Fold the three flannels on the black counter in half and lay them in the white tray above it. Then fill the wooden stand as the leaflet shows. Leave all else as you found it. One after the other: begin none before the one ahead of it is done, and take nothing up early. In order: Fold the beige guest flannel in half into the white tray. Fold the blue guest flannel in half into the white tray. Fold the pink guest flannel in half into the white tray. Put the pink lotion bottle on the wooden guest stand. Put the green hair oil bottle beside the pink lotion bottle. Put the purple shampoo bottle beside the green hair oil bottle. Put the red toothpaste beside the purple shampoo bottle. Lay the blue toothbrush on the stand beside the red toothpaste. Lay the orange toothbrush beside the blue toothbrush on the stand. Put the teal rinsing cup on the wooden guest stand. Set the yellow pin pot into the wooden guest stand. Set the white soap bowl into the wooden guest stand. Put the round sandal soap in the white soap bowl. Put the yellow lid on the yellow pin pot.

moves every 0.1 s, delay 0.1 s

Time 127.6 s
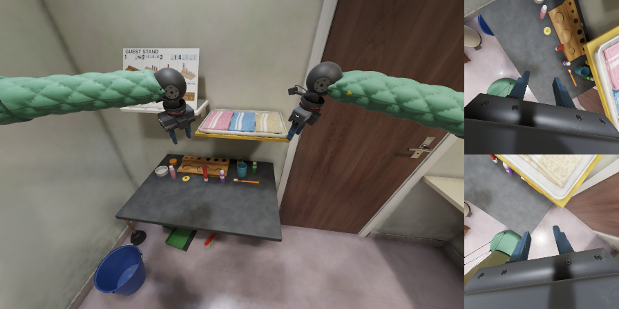C535 R559574383490596527577490562045e671543304 L450577383490596527578490562047e340529318 E500534

R510509491507517506500e511507484 L496507498508517505500e494505494
R509509491508517505500 L496506498508517505500e494505494
R510508490508517505500 L497506498508517505500e495507495
R510509491508517505500 L498507498507517505503e494508495
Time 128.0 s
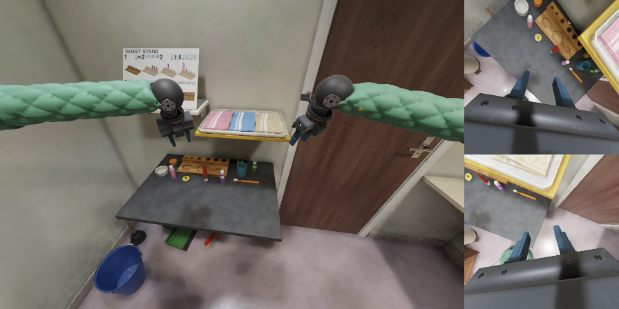C535 R564579380491591540591491540048e677546296 L449581383491591540591491540047e336531314 E500534

R510509491507517505500 L497507498507517506500e493509494
R509508491507517506503 L497506499508517505500e493507492
R509507492507516505500 L498506498507516505500e493508493
R508506492506513504500 L498504498506513504500
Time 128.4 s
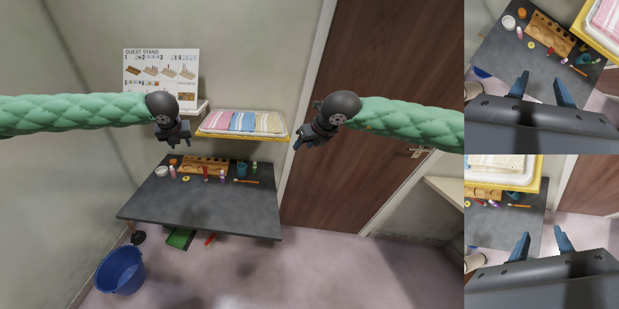C535 R568583377496586551599496516048e681549289 L449584382496586551599496516050e333534310 E500534

R505504494504509503500 L498503498504509503500
R503503496503506502500 L498501499503506501500
L499500499
L499500499501501500500
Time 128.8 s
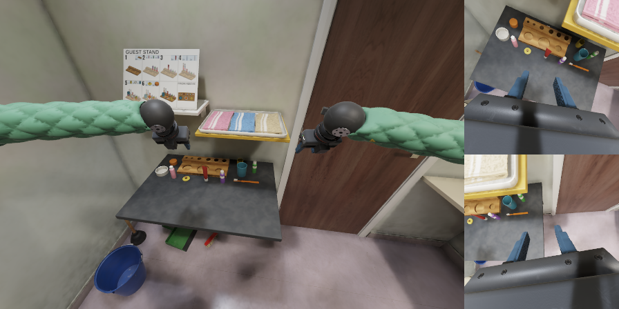C535 R571586375500582557600500501051e683551286 L448586382500582557600500501050e330536308 E500534

hold
hold
L500498498
hold
hold
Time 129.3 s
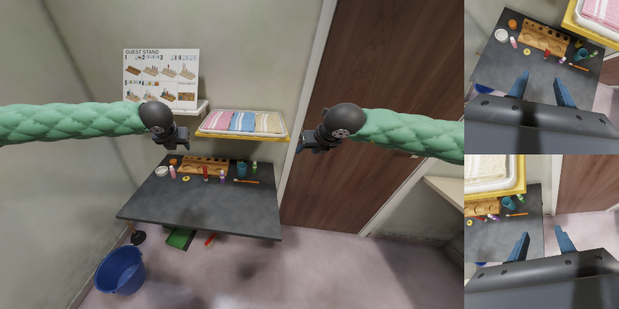C535 R571586375500582557600500500051e683551286 L448586382500582558600500500050e330536307 E500534

R498498499
hold
hold
hold
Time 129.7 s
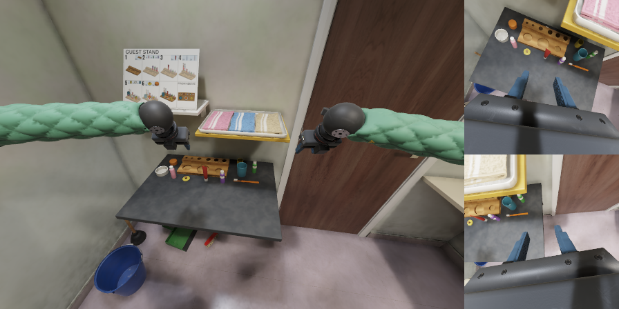C535 R571586375500582557600500500051e682551286 L448586382500582558600500500050e330536307 E500534

R499500498 L499500498
R500504498e498506505 L499503498e502505502
R500509499e498512505 L499509499e502511503
R499515499e498517505 L499515499e502517503
R499519499e498520505 L499519499e502521503
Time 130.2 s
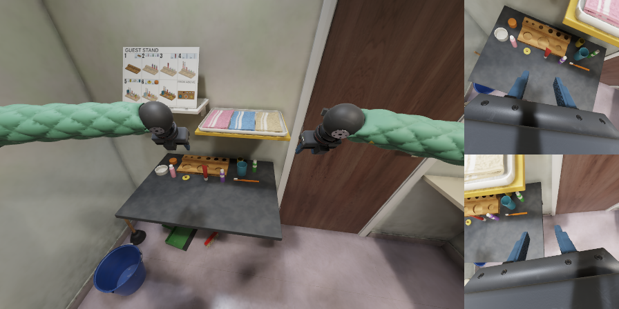C535 R571586375500582557600500500051e683551286 L448586382500582558600500500050e330536307 E500534

R499524499e498523504 L499524499e503525504
R500522499e498523504 L500522499e502524504
R500520498e498522504 L500520499e502522504
R500516498e498519505 L500516498e502519503
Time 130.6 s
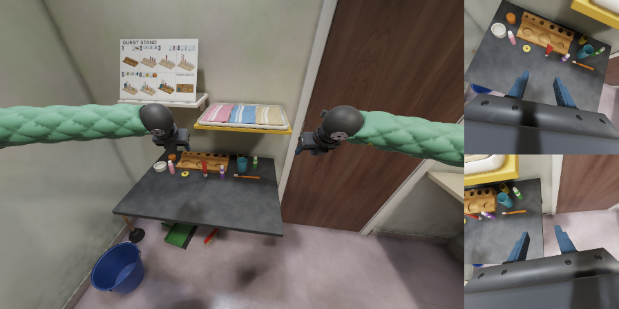C535 R571588375500582557600500500051e683551286 L448588382500582558600500500050e330536307 E500534

R499515499e498518505 L499515498e502518502
R499517499e498520505 L499517499e502521503
R499518499e498520505 L499518499e502521503
R499517499e498520505 L500518499e502520503
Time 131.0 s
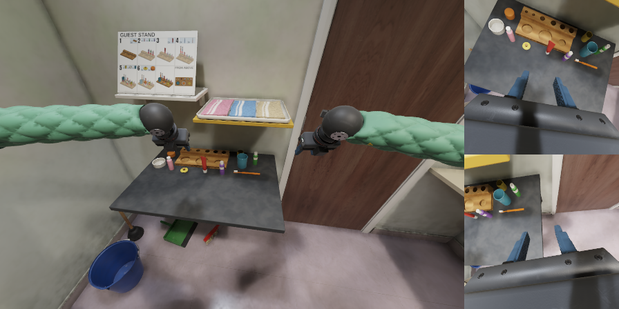C535 R571588375500582557600500500051e682551287 L448588382500582558600500500050e329536307 E500534

R500518499e498522504 L500519499e502522503
R500521498e498523504 L500520499e502524503
R500520499e498523504 L499520499e502524503
R499520499e498523505 L499520499e502523503
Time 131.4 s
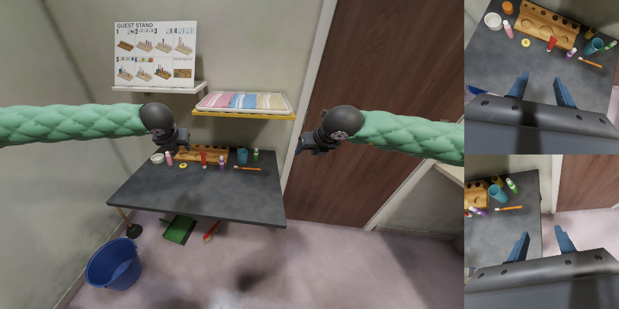C535 R571587375500582557600500500051e683550286 L448587382500582558600500500050e330535307 E500534

R499520499e498522505 L499520499e502522503
R499518498e498521504 L500518499e502521503
R500519499e498522504 L500520499e502523503
R500520499e498523504 L500521499e502524503
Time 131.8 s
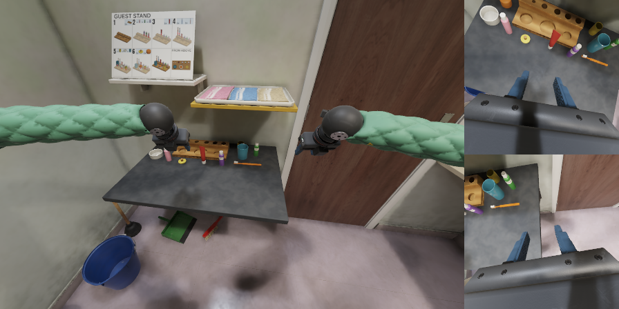C535 R571587375500582557600500500051e683551287 L448587383500582558600500500050e330535307 E500534

R499522499e498524505 L499522499e502525503
R499519499e498522505 L499519499e502522503
R499516499e498520504 L499516498e502519503
R500511499e498516504 L500511498e502516502
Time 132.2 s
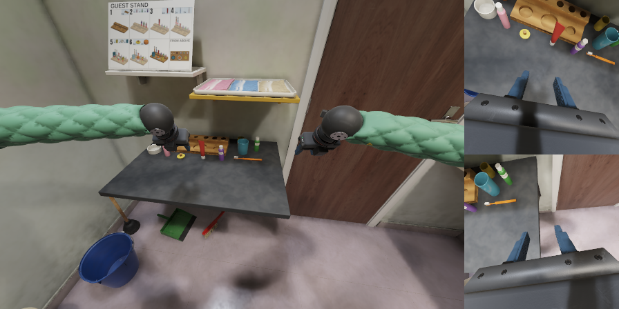C535 R571588375500582557600500500051e682551287 L448588383500582558600500500050e330536307 E500534

R500506499e498511504 L500506499e502512502
hold
R499498499
hold
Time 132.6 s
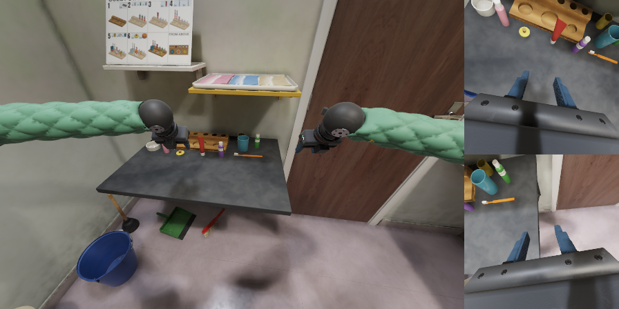C535 R571585375500582557600500500051e682551287 L448585383500582558600500500050e330536307 E500534

hold
hold
B500503499
B501512496
B502524491
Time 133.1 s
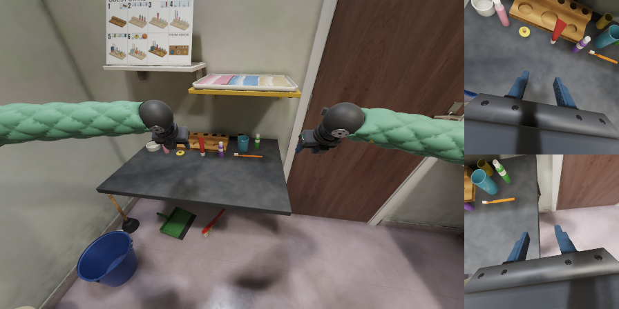C535 R570586375500582557600500500051e682551287 L448586383500582558600500500050e329536307 E500534

B502537486
L495500499 B503547483
B504556481
B505560479
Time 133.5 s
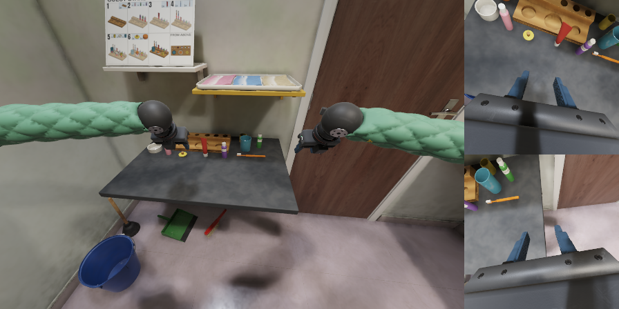C535 R569586375500582557600500500051e681551288 L447586383500582558600500500050e328536307 E500534

B505562478
B505558480
B505554481
B504548483
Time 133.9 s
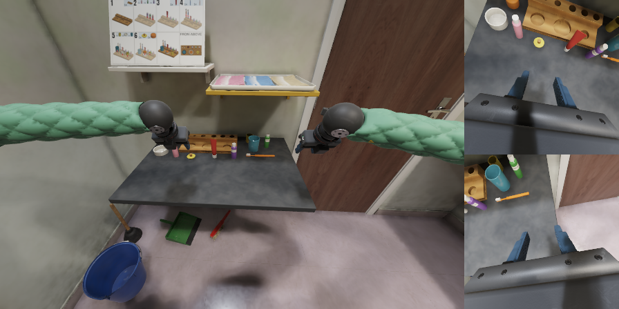C535 R571586375500582557600500500051e683551287 L448586383500582558600500500050e330536308 E500534

B502536488
B501524492
B501511496
hold
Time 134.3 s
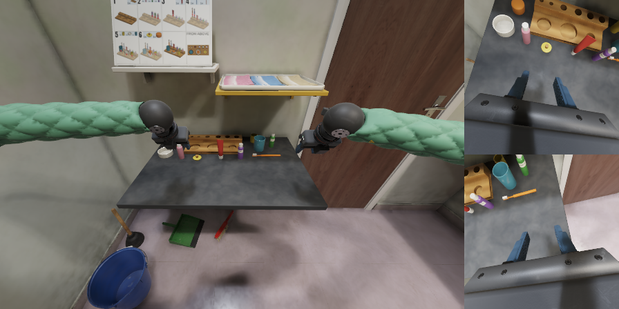C535 R571585375500582557600499500051e684551286 L449586383500582558600499500050e331536307 E500534

hold
hold
hold
R498499504501499500500 L497500501
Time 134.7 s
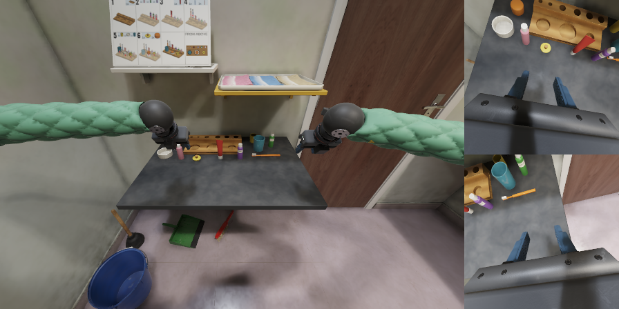C535 R570586375500582557600500500051e682551287 L448586383500582558600500500050e329536307 E500534

R498502510 L496502504501500500500
R498505520502497500500 L494505509503500500500
R497507529503495500500 L492508513504500500500
R496509537505494501500 L489510516504500500500
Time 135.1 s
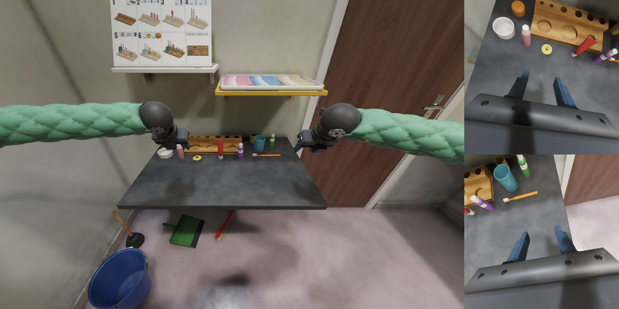C535 R570587380499581559600500502051e682552289 L447587385500581559600500500050e329537307 E500534

R495510542505494501500e492506517 L487511519505500500500
R495511544506494501500e490507519 L486512520506500500500
R495509545506493501500e490507519 L486513520505500500500
R495510544506493501500e488508520 L487512519505500500500
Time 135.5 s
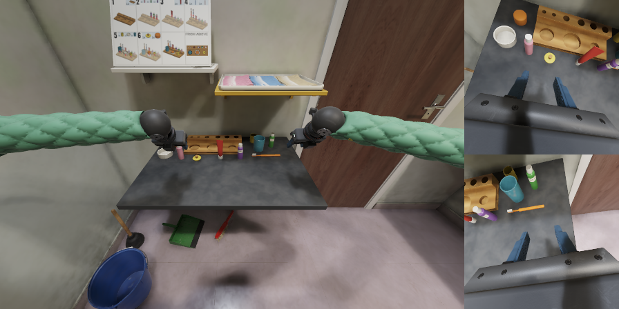C535 R569592398492577563599501511051e679555294 L442593393500577564600500500050e327541305 E500534

R495510544506493501500 L488511519506501500500
R495511545506493501500 L487513519506500500500
R495508545506493501500 L487510520505500500503e499508501
R495510545506494501500 L487512519505500500500e499508501
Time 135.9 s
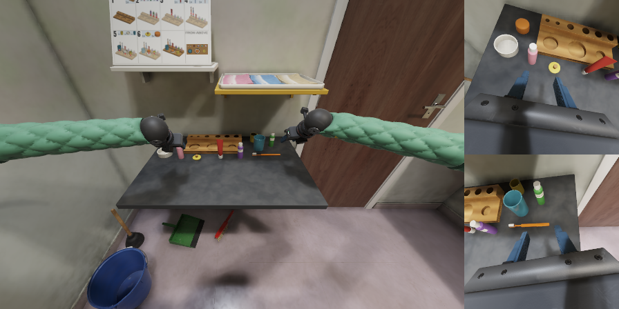C535 R567596416485572568598501521051e675557301 L437597401500572570600500500050e326545303 E500534

R495509543505494501500 L487512519506500500500e499510501
R496509539505494501500 L488511517505500500500e499511501
R497507534505495501500 L490508515504500499500e502508503
R497505523504496501500 L493505510503500500500
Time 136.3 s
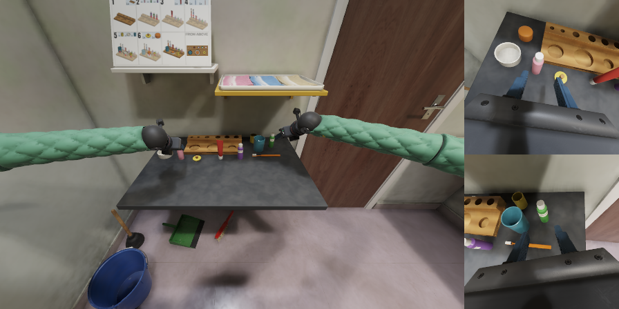C535 R565602435478567571595500530051e669561309 L431604410500567574600500500053e325550302 E500534

R498501514 L496502506502500500500
R500499506501499500500 L498500502
hold
hold
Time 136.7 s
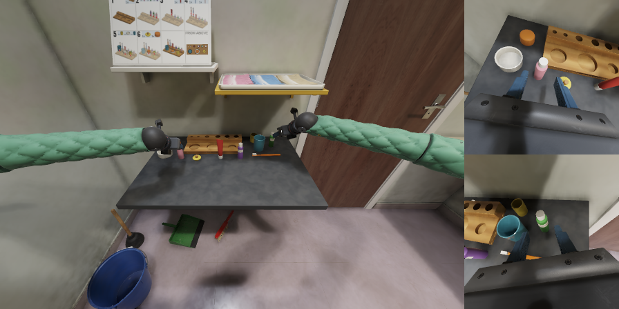C535 R564603442475565572594500534051e667562312 L429605413500565576600500500053e325550302 E500534

hold
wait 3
R500498500 L500499500
hold
hold
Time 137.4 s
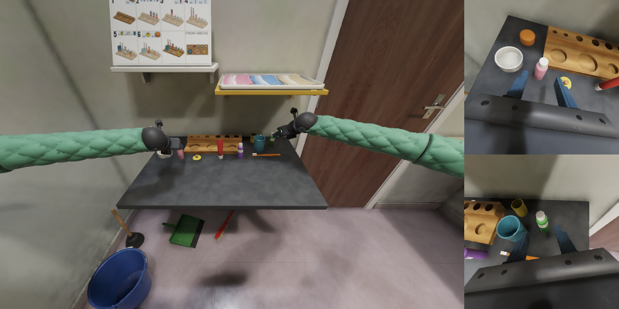C535 R564603442475565572594500534051e667562312 L429605413501565576600500500053e325550302 E500534

hold
L500501501501500500497
L500503505
L501507510
R500499499 L501510514500500500497
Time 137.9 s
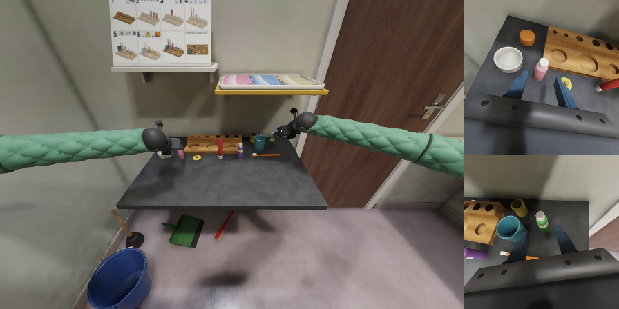C535 R564603442475565572594500534051e667562312 L429606414501564577600500500050e325551303 E500534

L500513516
L500513516
L500512516
L500511515
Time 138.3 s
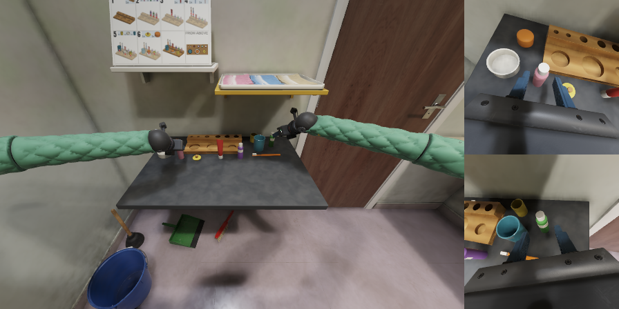C535 R564603442475565572594500534051e667562312 L429612421501564577600500500047e328553307 E500534

L500508512
L501505507
L500501503501500501500
L500499500
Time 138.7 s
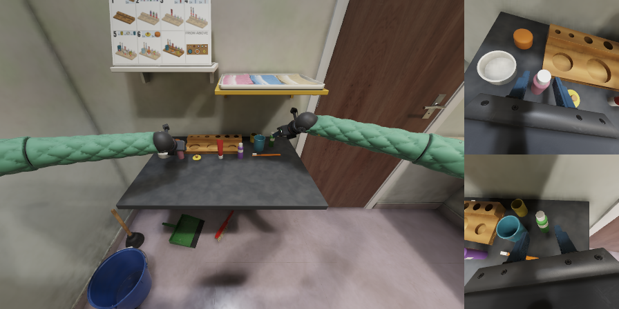C535 R564603442475565572594500534051e667562312 L430616426501564577600500500047e330555310 E500534

hold
hold
L500499499500500500473
hold
hold
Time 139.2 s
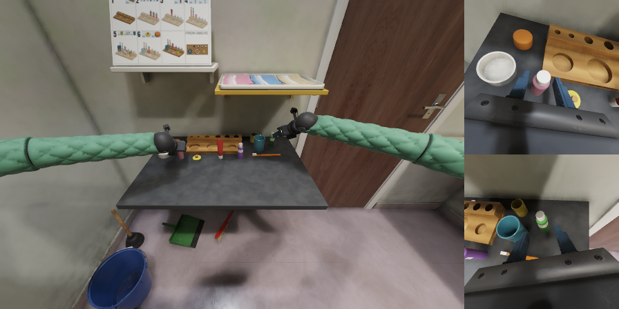C535 R564603442475565572594500534051e667562312 L430616427500564577600500500047e330555310 E500534

hold
hold
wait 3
L500495498
L500491499
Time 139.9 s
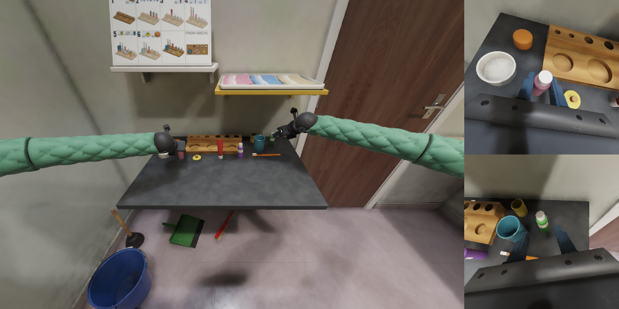C535 R564603442475565572594500534051e667562312 L430616427500564577600500500029e330555310 E500534

L500485499e502493503
L500480500e502490503
L500473501
L502470503
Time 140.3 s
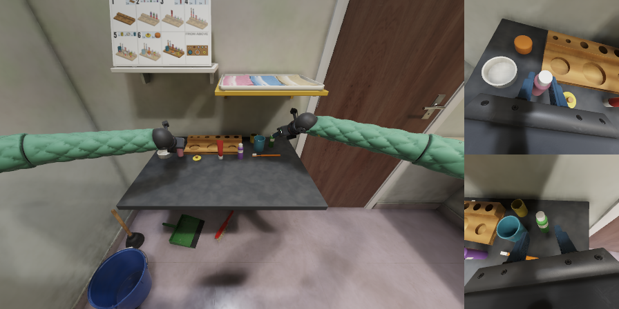C535 R564604442475565572594500534051e667563312 L430611427500564577600500500029e330553310 E500534

L509473507
L518478511
L529487515
L537494518
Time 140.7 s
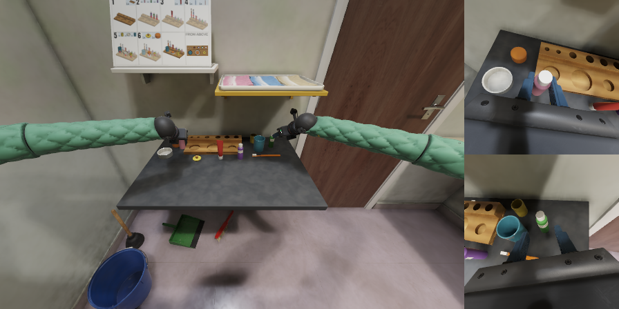C535 R564604442475565572594500534051e667563312 L435601431500564577600500500029e332549313 E500534

L542497520e536497539
L542498521e539497539
L542497520
L542497520
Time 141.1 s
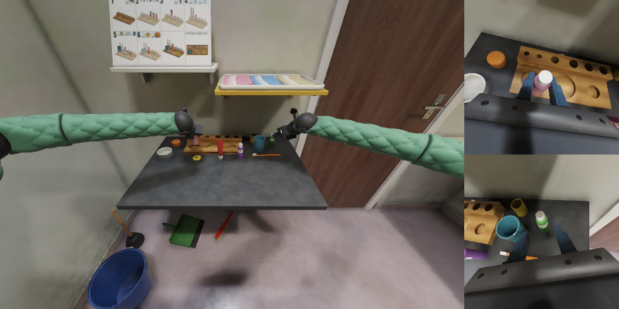C535 R564604442475565572594500534051e667562312 L452601439500564577600501500029e345546326 E500534

L541498520
L541499520
L542498520
L541497520e545501529
